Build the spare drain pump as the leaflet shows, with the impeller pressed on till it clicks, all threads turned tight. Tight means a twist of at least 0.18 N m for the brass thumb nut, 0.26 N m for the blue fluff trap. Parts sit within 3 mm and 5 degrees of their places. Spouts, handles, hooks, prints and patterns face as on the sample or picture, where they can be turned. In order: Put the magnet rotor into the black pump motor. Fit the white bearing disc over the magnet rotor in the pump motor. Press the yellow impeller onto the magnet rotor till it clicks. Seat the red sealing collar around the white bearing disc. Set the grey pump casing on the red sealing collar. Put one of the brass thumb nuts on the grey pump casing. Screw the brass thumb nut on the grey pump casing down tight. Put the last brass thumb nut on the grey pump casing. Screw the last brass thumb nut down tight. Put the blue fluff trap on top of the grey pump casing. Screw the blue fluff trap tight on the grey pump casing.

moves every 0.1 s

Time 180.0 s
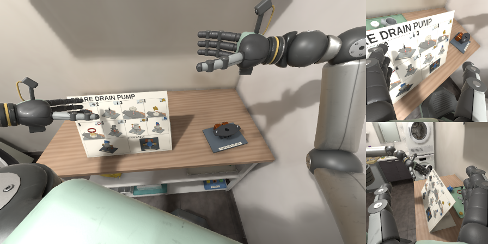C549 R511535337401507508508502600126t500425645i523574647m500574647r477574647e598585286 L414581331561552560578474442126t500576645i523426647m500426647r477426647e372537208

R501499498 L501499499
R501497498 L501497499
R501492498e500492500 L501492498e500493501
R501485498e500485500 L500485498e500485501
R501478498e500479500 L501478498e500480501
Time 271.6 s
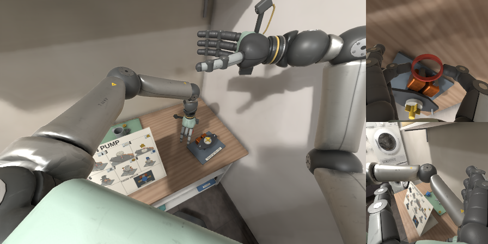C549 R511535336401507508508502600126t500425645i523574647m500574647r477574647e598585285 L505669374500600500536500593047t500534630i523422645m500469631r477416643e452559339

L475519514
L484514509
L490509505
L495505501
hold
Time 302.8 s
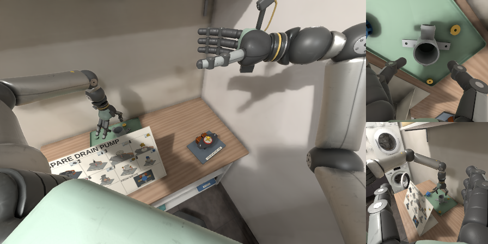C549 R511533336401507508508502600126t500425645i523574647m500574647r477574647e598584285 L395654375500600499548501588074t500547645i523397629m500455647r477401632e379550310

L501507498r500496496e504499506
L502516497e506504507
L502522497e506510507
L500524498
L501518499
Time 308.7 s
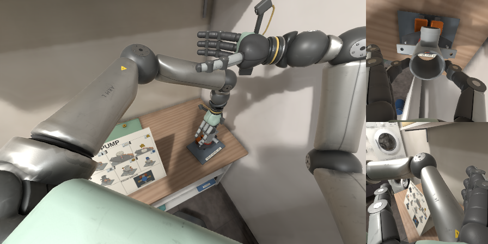C549 R511535336401507508508502600126t500425645i523574647m500574647r477574647e597585285 L534641356499600500577500564053t500537645i523414642m500466646r477420645e469542335

L499498499
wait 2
L498499499
hold
L498499499
hold
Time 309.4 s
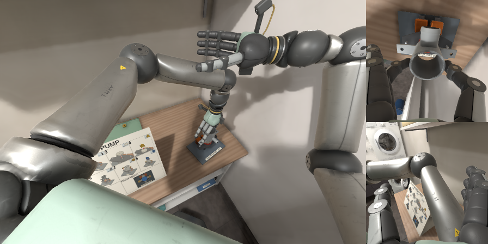C549 R511535336401507508508502600126t500425645i523574647m500574647r477574647e597585285 L534641356500600500577500564053t500537645i523414642m500466646r477420645e468542336

hold
L499507500
L499514500501500501500
L499515500
L499513499
L499512499
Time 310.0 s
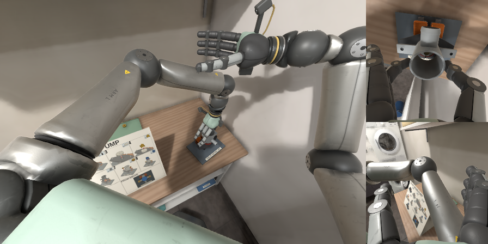C549 R511535336401507508508502600126t500425645i523574647m500574647r477574647e597585285 L534647356499600501577501564053t500537645i523414642m500466646r477420645e470545335

L499512499
L499512499
L499512498
L499513498
L499515499
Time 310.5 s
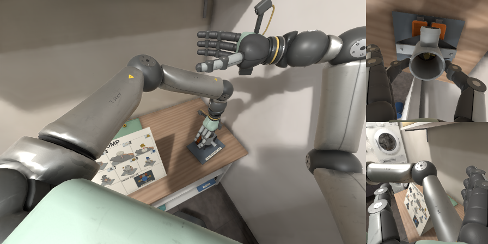C549 R511535336401507508508501600126t500425645i523574647m500574647r477574647e598585286 L534652357499600501577500564053t500536644i523414642m500466646r477420645e471549336

hold
L498510499
hold
hold
L497504499t500476494i500498499m500539487
L497500499t500492499i500499500m500514498
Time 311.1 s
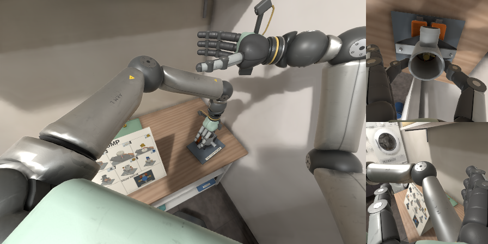C549 R511535337401507508508502600126t500425645i523574647m500574647r477574647e598585285 L534653357499600501577500564053t500536644i523414642m500465646r477420645e471549336

L498499499t500501500m500500501
L498498498
L498491498m500501500
L498484498t500501500m500500499
L499483498t500502500i500498499m500498499r500499499
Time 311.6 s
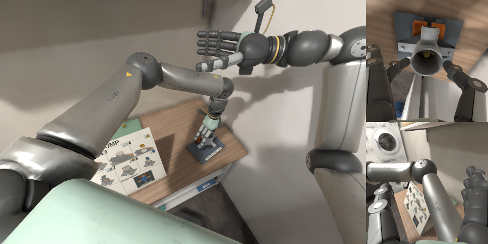C549 R511535336401507508508502600126t500425645i523574647m500574647r477574647e597585285 L534648356499600501577500564058t500538644i523415643m500462646r477420645e470547335

L499487498t500507500i500493495m500494499r500491495
L499492499t500506500i500490493m500495500r500486492
L499497500t500505501i500488491r500486492
Li500489491r500488491
Li500492493r500491493
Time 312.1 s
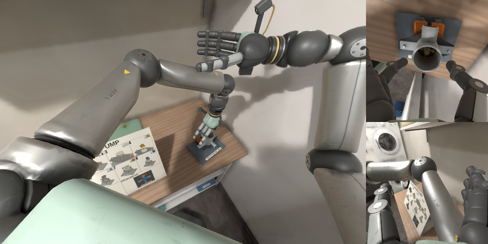C549 R511535336401507508508502600126t500425645i523574647m500574647r477574647e597585285 L534646356499600501577501564069t500544645i523402633m500458646r477404635e469545335

Lr500493494
Li500497497r500493494e501505500
Lr500496496e500511501
L499499499m500501500e498514502
L499493499t500496500m500505500e499504501
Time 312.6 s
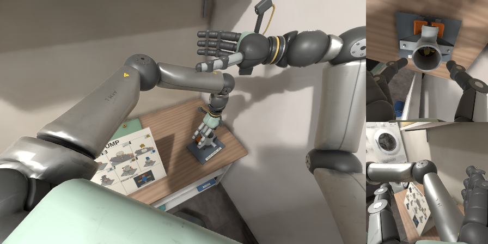C549 R511535336401507508508502600126t500425645i523574647m500574647r477574647e597585285 L534646356499600501577501564069t500545645i523398629m500458646r477398630e468548336

L498485499t500493500m500508500e501490499
L492478502500502500500t500489500m500510500e494480500
L481476505500504500500t500488500m500511500
L466483511500507500500t500488500m500512500
L452495516500510500500t500498500m500502500e463488505
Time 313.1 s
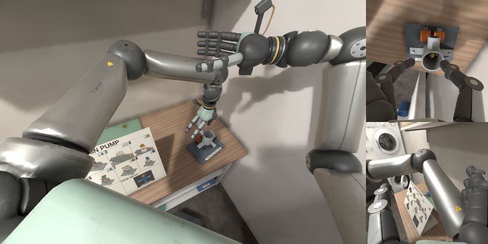C549 R511535336401507508508502600126t500425645i523574647m500574647r477574647e597585285 L526636359499600501581500559044t500533645i523398629m500471646r477398629e460540338

L444504517499511500500t500489497i500501502m500515496r500503503
L443505516499512500500t500498499i500499500m500501500r500499500
L442507514500512500500t500497500
L443509510500512500500t500489497i500503503m500514496r500502502
L443511507500512500500t500500501i500501500m500499501r500500499
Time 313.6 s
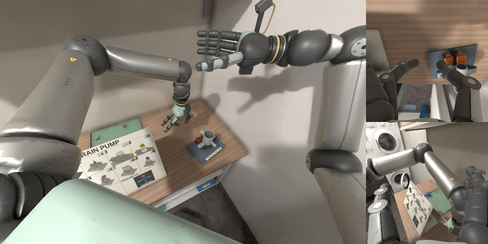C549 R511534336401507508508502600126t500425645i523574647m500574647r477574647e598585285 L496640367499600500592500540030t500526644i523398629m500478645r477398630e435538338

L442512505500512500500t500496500m500505499r500499499
L444514503500512500500t500503502i500498498m500492503
L444516501500512500500i500496496r500496496
L444518498500512500500i500496496r500497497
L445518495500511500500r500497497
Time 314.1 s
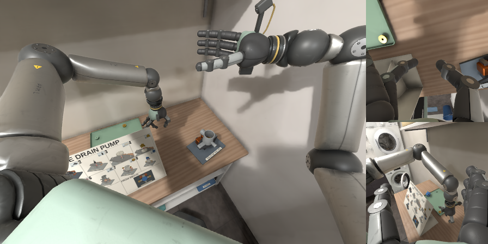C549 R511534336401507508508502600126t500425645i523574647m500574647r477574647e598585285 L462649368500600500599500516031t500525645i523401632m500476647r477400631e411541332

L447519493500511500500e463516484
L446521491500511501500e464517482
L451522490500510501500e468517482
L458522490500509500500e474520483
L468521492500507500500
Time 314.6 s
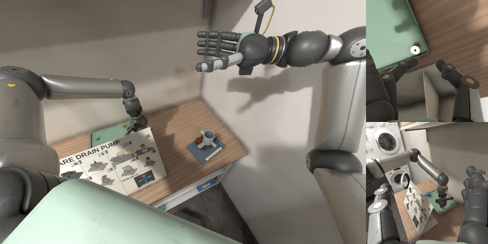C549 R511535336401507508508502600126t500425645i523574647m500574647r477574647e598585285 L436662364500600499600500497032t500526645i523401632m500476647r477400631e392550322

L476521493501505501500
L485516494501503501500e494512495
L491511496500502500500e496511496
L496506497e499508499
hold
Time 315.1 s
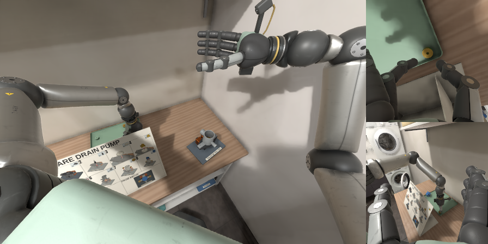C549 R511535336401507508508502600126t500425645i523574647m500574647r477574647e598585285 L430669362500600499600500493032t500526645i523401632m500476647r477400631e387555318

hold
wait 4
L502499499
hold
hold
hold
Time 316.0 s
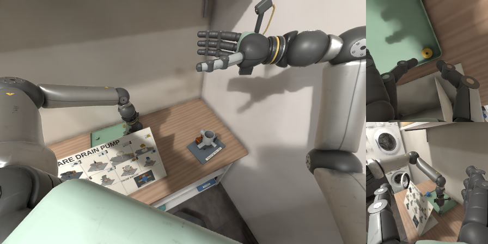C549 R511535336401507508508502600126t500425645i523574647m500574647r477574647e598585285 L430669362500600499600500493032t500526645i523401632m500476647r477400631e387555319

L499507498
L499515498
L499521498
L500522499
L500517499
